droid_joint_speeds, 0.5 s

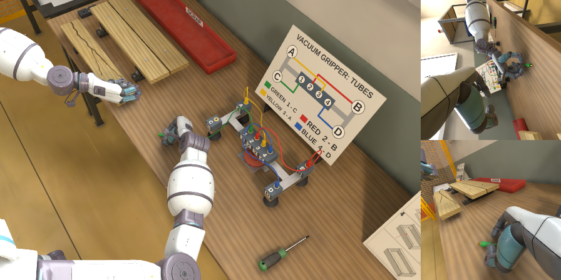R joints 65 23 -69 82 83 -43 18, 671 159 15, -40 51 -76, 80 59 -3, 9, tips 24 38 133, 26 80 136, 9 54 92. L joints 108 78 -124 129 -31 -29 41, 635 294 194, 89 20 -42, -26 96 -10, 10, tips 24 -37 133, 26 -79 135, 9 -54 93. Torso joints 534. Camera 321 -635 1229, 32 46 -83, 82 -57 0

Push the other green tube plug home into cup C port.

[-0.01, -0.03, -0.01, -0.01, -0.01, 0.00, -0.01, 0.92, 0.000, 0.000, 0.000, 0.000, 0.000, 0.000, 0.000, 0.000, 0.000, 0.00, 0.00, 0.00, 0.00, 0.00, 0.00, 0.00, 0.92, 0.000, 0.000, 0.000, 0.000, 0.000, 0.000, 0.000, 0.000, 0.000, 0.000]
